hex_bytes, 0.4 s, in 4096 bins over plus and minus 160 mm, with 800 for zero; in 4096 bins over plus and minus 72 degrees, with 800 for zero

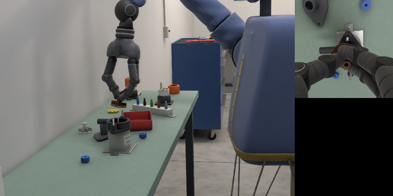R -99 261 1345, -13 99 -10, 93 9 -36, 0, tips 0 -10 175, 15 0 174, -15 17 178. Base. Camera 435, -1 20 98, 100 4 0

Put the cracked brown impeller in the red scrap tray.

A3B79C80D8A76F8940FFF8008008008008008008007EA7F7800800800
